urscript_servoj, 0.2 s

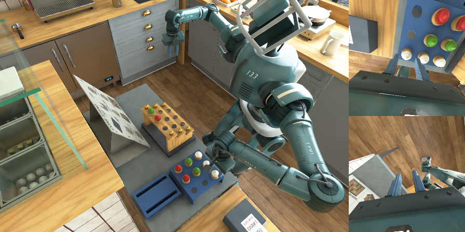R joints 112 89 -95 121 -81 103 -60, 332 -394 218, 1 0 -100, -100 -7 -1, 29. L joints 103 77 -108 134 88 -84 79, 318 288 116, 1 0 -100, 37 -93 0, 42. Torso joints 418. Base. Camera 574 653 966, -14 -62 -77, -97 24 -1
servoj([1.9539, 1.5453, -1.6662, 2.1117, -1.4149, 1.8014, -1.0531]) # right
rq_move(188) # right
servoj([1.7916, 1.3433, -1.8826, 2.3453, 1.5307, -1.4669, 1.3722]) # left
rq_move(157) # left
set_torso([0.418])
set_base([0.000, 0.000, 0.0000])

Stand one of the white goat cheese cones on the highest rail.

servoj([1.7449, 1.3369, -1.9061, 2.3423, 1.4764, -1.4245, 1.3820]) # left
set_base([0.000, 0.000, -0.0003])
